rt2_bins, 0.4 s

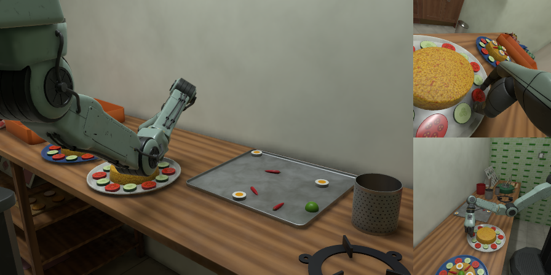R 698 238 35, 0 0 -100, -4 100 0, 21, tips 20 28 148, 20 84 150, 8 52 82, -13 49 74. Base. Camera -354 -586 547, 82 47 -33, 49 -87 -4

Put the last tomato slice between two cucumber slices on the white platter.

0 128 129 123 128 128 128 243 128 128 128 128 128 128 128 128 128 128 128 128 128 128 128
